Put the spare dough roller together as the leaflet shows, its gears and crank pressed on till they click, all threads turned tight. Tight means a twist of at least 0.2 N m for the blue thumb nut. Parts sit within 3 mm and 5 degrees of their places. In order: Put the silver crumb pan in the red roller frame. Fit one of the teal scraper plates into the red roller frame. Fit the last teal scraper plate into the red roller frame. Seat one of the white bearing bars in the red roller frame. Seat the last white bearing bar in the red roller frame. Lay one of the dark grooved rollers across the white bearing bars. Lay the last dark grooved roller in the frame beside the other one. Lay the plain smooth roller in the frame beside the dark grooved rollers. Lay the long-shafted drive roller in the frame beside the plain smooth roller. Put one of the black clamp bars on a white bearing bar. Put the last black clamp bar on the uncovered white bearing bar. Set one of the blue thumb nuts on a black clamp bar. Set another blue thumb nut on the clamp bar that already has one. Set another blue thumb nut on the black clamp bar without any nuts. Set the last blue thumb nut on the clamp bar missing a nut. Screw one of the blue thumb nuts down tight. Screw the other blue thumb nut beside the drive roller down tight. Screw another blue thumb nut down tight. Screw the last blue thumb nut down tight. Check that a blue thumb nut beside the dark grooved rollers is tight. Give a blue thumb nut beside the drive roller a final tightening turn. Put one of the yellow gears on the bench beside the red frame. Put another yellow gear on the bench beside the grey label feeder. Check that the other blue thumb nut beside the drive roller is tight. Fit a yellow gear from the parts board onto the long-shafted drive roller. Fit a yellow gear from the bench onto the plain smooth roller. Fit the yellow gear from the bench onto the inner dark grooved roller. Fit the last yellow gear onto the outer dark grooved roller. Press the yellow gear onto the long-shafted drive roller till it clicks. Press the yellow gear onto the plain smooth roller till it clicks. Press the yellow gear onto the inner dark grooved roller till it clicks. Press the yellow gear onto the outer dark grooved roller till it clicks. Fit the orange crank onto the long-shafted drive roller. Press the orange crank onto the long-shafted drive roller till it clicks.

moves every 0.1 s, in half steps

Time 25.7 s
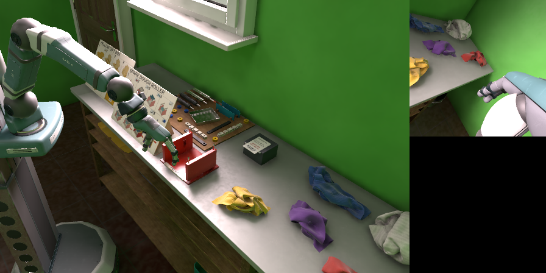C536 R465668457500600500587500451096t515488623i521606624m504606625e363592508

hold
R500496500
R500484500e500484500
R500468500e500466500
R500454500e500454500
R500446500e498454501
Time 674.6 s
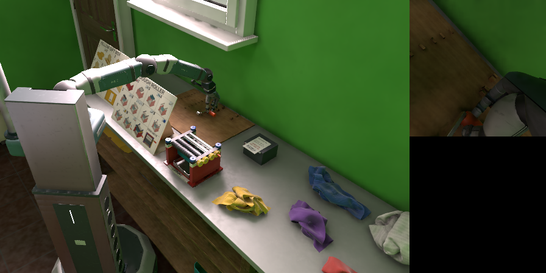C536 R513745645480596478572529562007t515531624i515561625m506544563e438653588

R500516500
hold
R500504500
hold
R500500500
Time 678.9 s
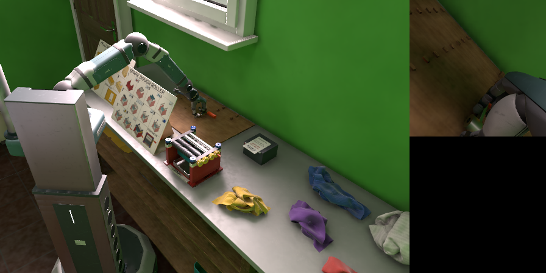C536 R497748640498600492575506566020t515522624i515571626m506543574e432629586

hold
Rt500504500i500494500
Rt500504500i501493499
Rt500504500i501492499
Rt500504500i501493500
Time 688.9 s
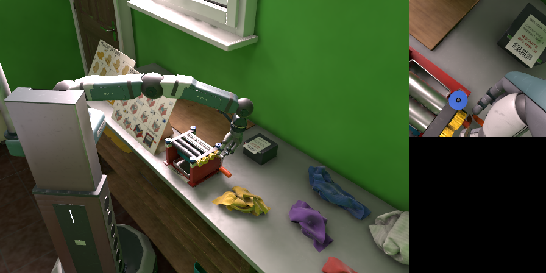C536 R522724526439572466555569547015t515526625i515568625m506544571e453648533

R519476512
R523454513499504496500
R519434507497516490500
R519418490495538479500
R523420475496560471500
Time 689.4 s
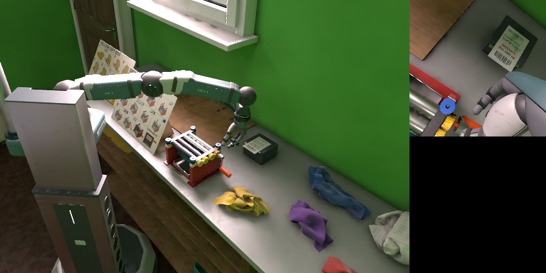C536 R526713528441574469561567543015t515526625i515568625m506544574e452644533

R531436462496572465500
R538456457501574464500
R538474453503574462500
R539486451507570463500
R532492456508558469500
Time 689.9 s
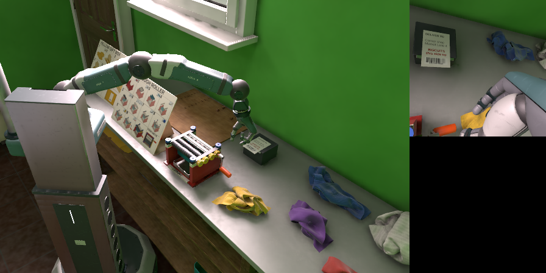C536 R536701519457590503590543492015t515526625i515568625m506544574e445624527

R524496467507544475500
R515500480504526484500
R505500491
R500500498500502498500
hold
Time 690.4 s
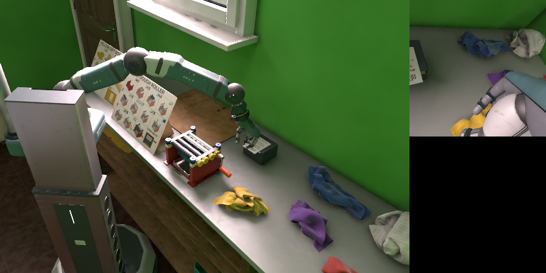C536 R541700513474595516590530469015t515526625i515568625m506544574e442620525

R500500500
Rt500498500i500504501m500500502
Rt500488502i500514503m499502516
Rt500475501i500527501m498514536
Rt500468498i503529498m497545546
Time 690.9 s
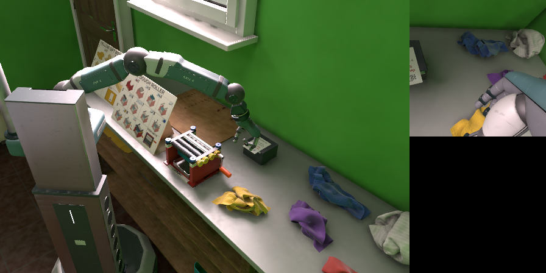C536 R541700513474595516590530469045t515509627i515588628m505549601e442620525

Rt500473496i503523496m498559533
Rt500484497i505513497m500543514
Rm501524502
Rm501509500
hold
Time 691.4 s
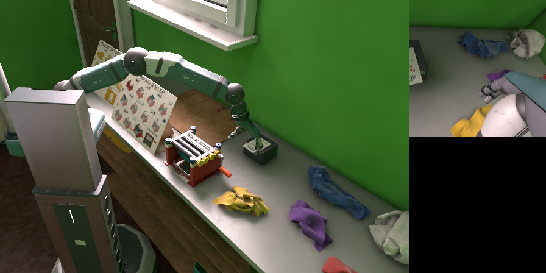C536 R541700513474595516590530469096t515488623i521606624m504604626e442620525

hold
B498500504
B494500514
B489500527
R500500500 B484499541
R500500502 B479499552
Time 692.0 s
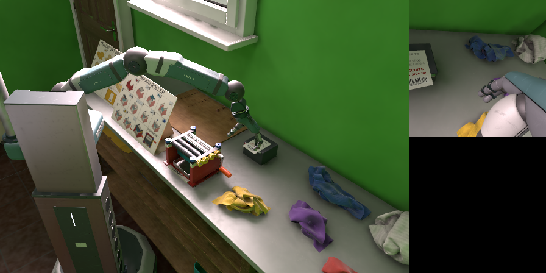C536 R541700519473595515592530473096t515488623i521606624m504606625e442620526

B475499562
B472498568
R500500500 B470498576
B468498579
R499500502 B467498580
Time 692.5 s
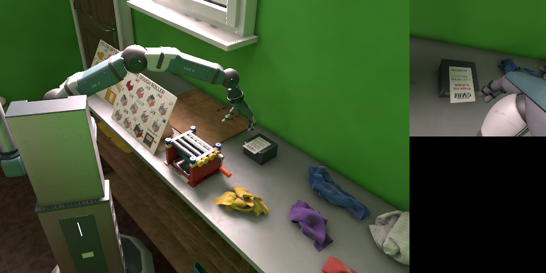C536 R537701550470595507595530498096t515488623i521606624m504606625e439620530

B467497580
B469498577
B471498571
B474498563
R500500500 B478498555
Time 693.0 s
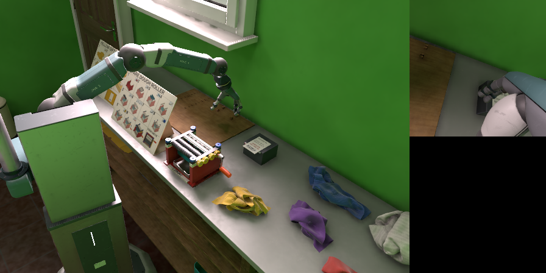C536 R524701578469595499592530524096t515488623i521606624m504606625e436620534

R501500498 B482499543
B487499531
B492499518
R500500500 B499499507
R500500500 B509499501
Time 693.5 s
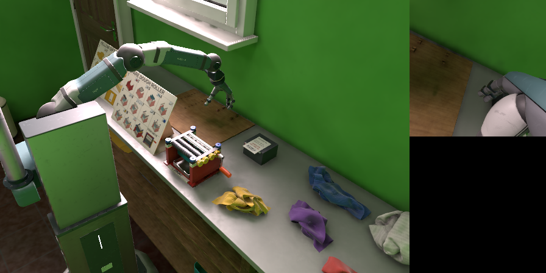C536 R519701587470595496590530533096t515488623i521606624m504606625e435620534

R500500500 B521499500
B534500502
B545500504
B554500504
B560500502
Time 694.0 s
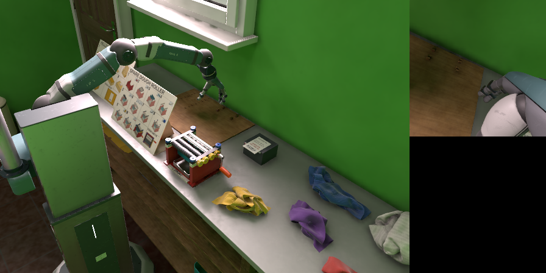C536 R508701602470595496590530533096t515488623i521606624m504606625e424621549

B565500503
B568500502
B569500502
B566500501
B561500501
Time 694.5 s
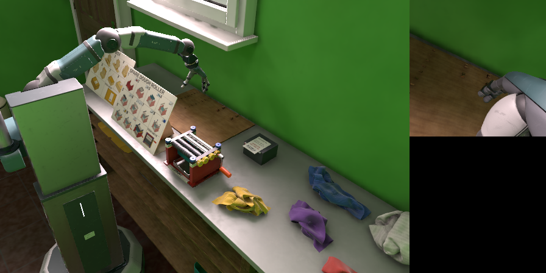C536 R490701628470595496590530533096t515488623i521606624m504606625e404621577

B553500501
B544500501
B534500501
B522500501
B509500500
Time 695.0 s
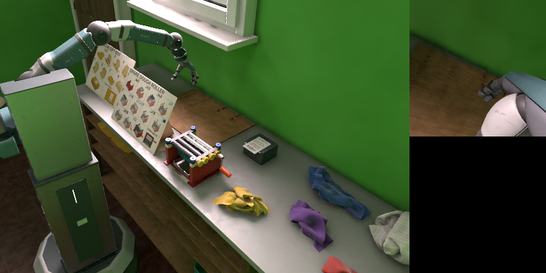C536 R475701648470595496590530533096t515488623i521606624m504606625e392621595

B502500494
B502500482
B505500467
R499500501 B508500456
B510500446
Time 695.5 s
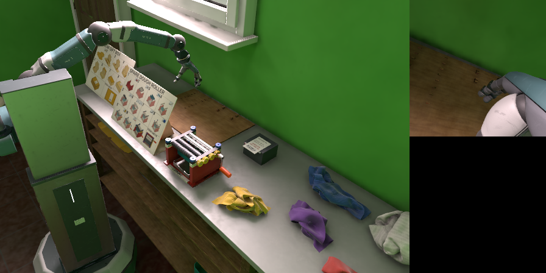C536 R482701639470595498592530526096t515488623i521606624m504606625e394621592

R501500496 B511500438
B513499430
B514499425
R500498500500502500500 B515499421
B514499419
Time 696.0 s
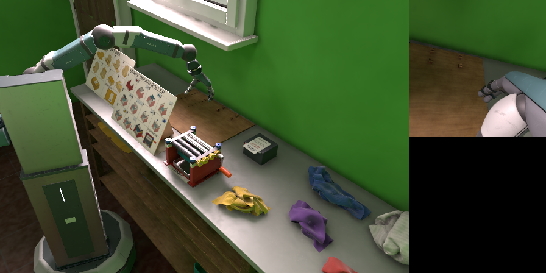C536 R497701605470595506595530502096t515488623i521606624m504606625e401620582

R501500498 B515499418
B514499420
B514499424
B513499429
B512499437
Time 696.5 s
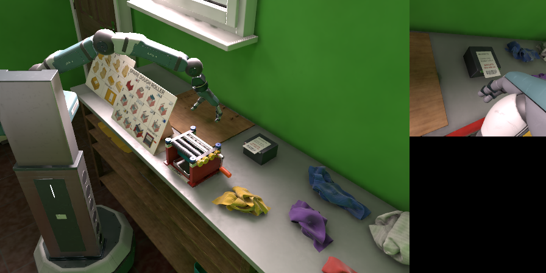C536 R504701568473595514593530478096t515488623i521606624m504606625e405621569

B510499446
B508500457
R500500500 B505500468
R500500502 B503500479
hold
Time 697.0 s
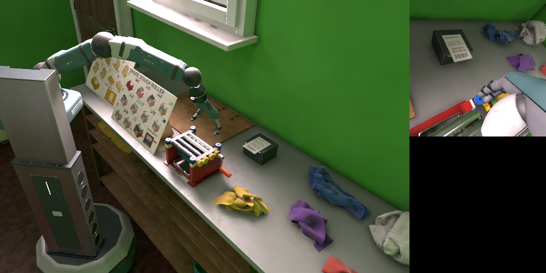C536 R503701544475595518588530462096t515488623i521606624m504606625e405621562

R500500502500498500500
hold
hold
R500502498500502498500t500501500i500498501m500499500
R505508490503514492500t500504501i500492501m500495500
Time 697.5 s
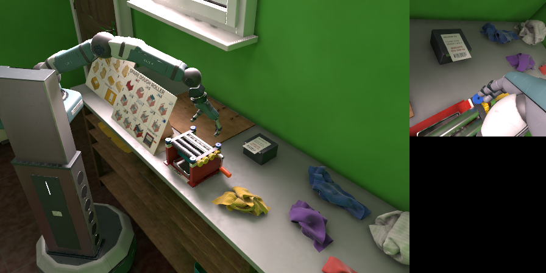C536 R503701543475595518588530463096t515488623i521606624m504606625e405620562

R509516481507530482500t500507501
R514528467512546473500m500495500
R519536459514556465500t500505501i500499500m500499500
R519544453519560459500t500501500m500497500
R519546453523560455500m500498500
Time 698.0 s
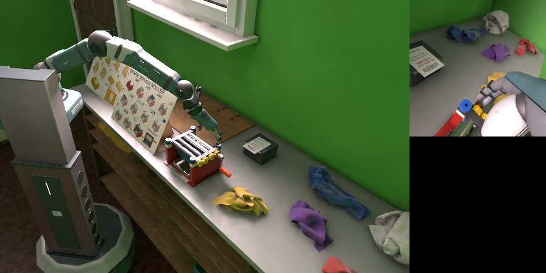C536 R508708536509594532572516433089t515496624i521598625m504600625e403618559

R519546453525558454500
R517544455525552456500i500501500
R512538463522540463500
R510528473518528473500
R505514484509514485500
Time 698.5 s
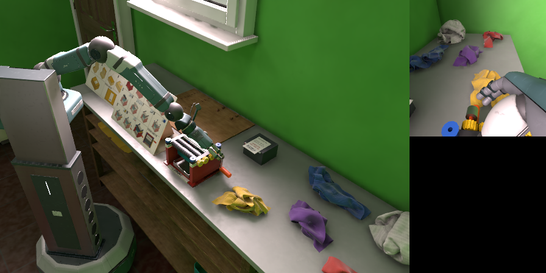C536 R514718526553576537544512411089t515495624i521599625m504598625e405623555

hold
hold
R498502500500500500500
hold
R500502500
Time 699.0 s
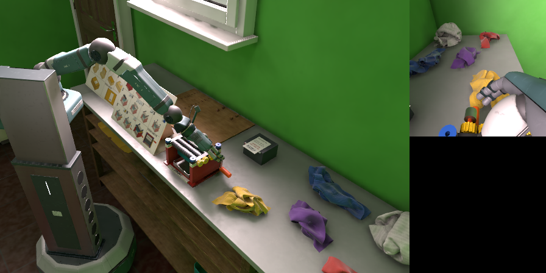C536 R514718525556574536542512410089t515495624i521599625m504598625e405623554

R506510504502500498500
R509520511502502496500
R513524515502500496500
R513520515
R509512511500498500500
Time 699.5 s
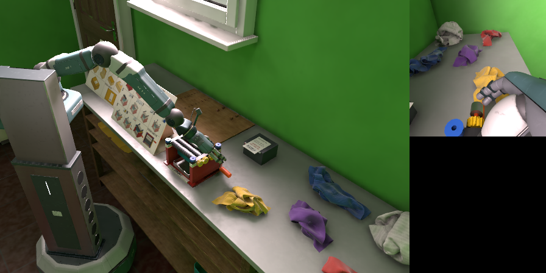C536 R516722527558573537542512410089t515495624i521599625m504598625e407627555

hold
hold
hold
Rt500506500i500494500m500495500
hold
Rt500505500i500495500m500495500
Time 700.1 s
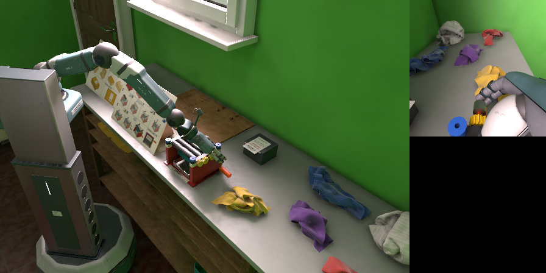C536 R517723528557573538543512411078t515501624i521593625m504594625e407628555

Rt500505500i501495500m500495500
Rt500505500i501494500m500495500
Rt500505500m500495500
Rt500505500i500494500m500501500
Rt500505500i500494500
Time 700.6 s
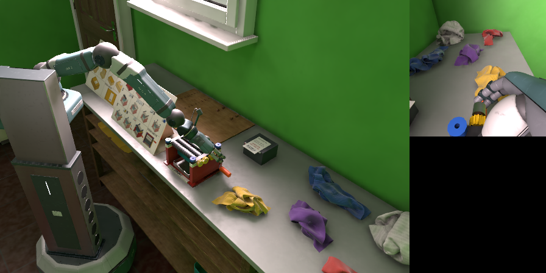C536 R517723528557573538543512411066t515507624i521585625m504590625e407628555

Rt500505500i500495500
Rt500505500i500495500
Rt500505500i499500500
Rt500503500i500498500m500499500
Rt501516499i500490499m500494500
Rt502531494i500479497m500488499
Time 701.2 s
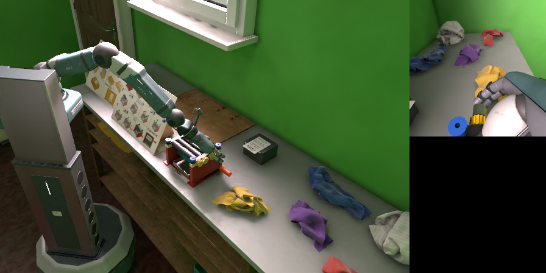C536 R517723528557573538543512411060t515511624i521582625m504591625e407628555

Rt503542488i499473494m500485498
Rt504540488
Rt505543486i498470492m500487498
hold
Rm500487498
Rt506543485
hold
Rt507543485
R498502496
hold
R496502498
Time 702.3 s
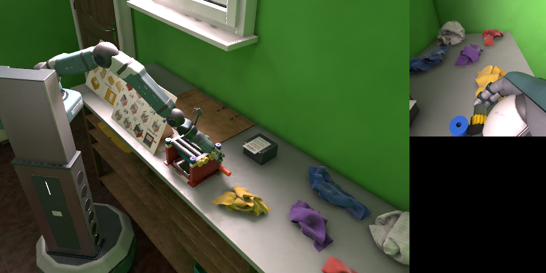C536 R517723529557573538543512411051t514516624i521579625m504584625e407628555

R494504502i500469492
R492504503
R490504505
R490504507t506541486m499485497
R487504509500500502500t505540486i497467491
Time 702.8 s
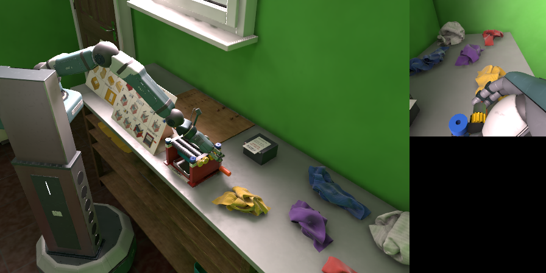C536 R516723529558572538544512411051t516518624i524581626m505587625e407627555

R487504511
Ri497465490m499483497
R487504509502500502500t503539486i497467491m499483497
hold
R492504505
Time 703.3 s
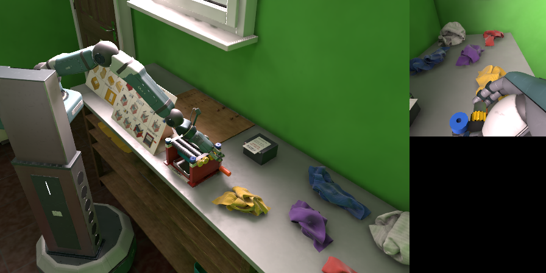C536 R516723530558572538544511411051t516520624i523583626m505589625e407626556

R494502502
R496502498502502502500
R500502494
Ri498466492m500483497
R500502496
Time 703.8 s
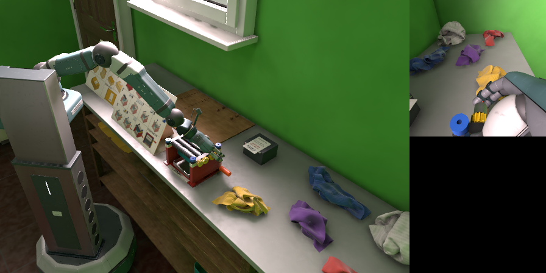C536 R517723530557573538544512411051t515519624i522582625m505587625e407627556

R498502496i498468493m500485498
Rt505540486
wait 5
R498502498
hold
hold
hold
Rt506541486
hold
hold
hold
hold
Rt503526494i499481497m500491499
Rt500504500i500497500m500498500
Rt500498500i500502500m500502500
Rt500497500i500504500m500504500
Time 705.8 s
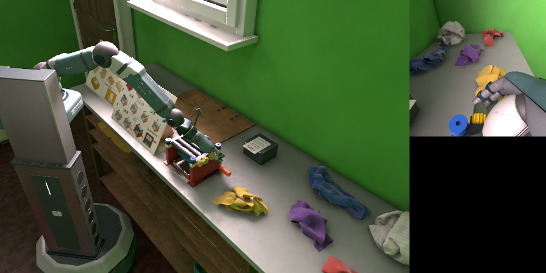C536 R517723529557573538543512411055t515515625i522582626m505587625e407627555

Rt500491499i500508500m500508500
Rt500476498i499520499m500520499
Rt499474498i499515500m499515500
Rt500484499i499507499m499505500
Rt500499500i500498500m499494500
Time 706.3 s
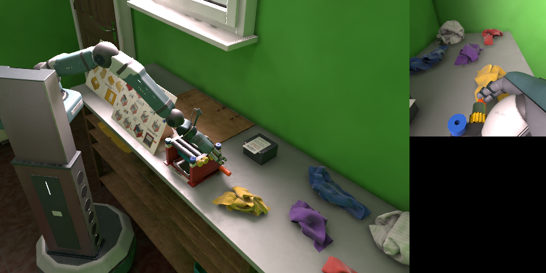C536 R516723529557573538543512411096t515489623i521600625m504605625e407628555

Rt500505501
Rt500505501
hold
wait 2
R500498500
R500496500
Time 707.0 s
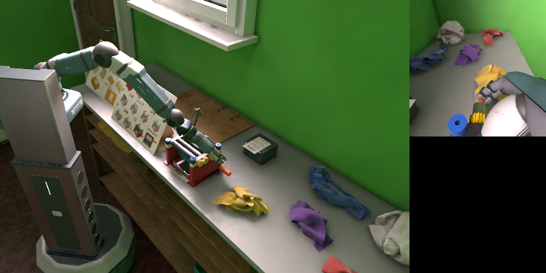C536 R517723529557573538543512411089t515495624i521598625m504599625e407627555

R500490500
R500478500
R498468500
R496464502
R493470512500498500500
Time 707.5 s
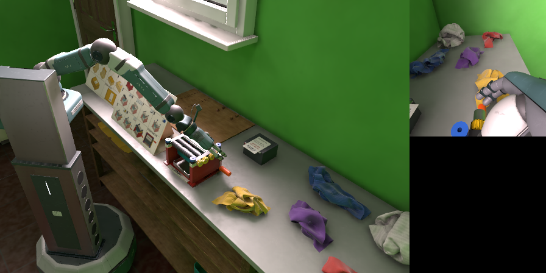C536 R516718529557573538543512411089t515495624i521598625m504599625e405624556

R492482530500496500500
R492494538500494500500
R490504529
R493508516
R498510506
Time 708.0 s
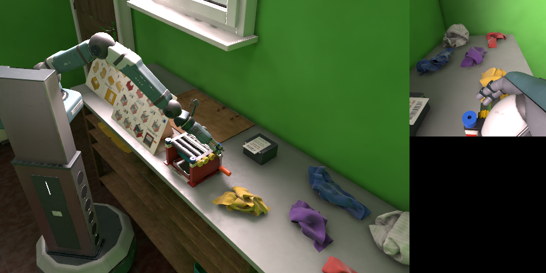C536 R514716535556573539546512412089t515495624i521598625m504599625e404620558

R500508502
hold
R502506500
R502506498
R504504498
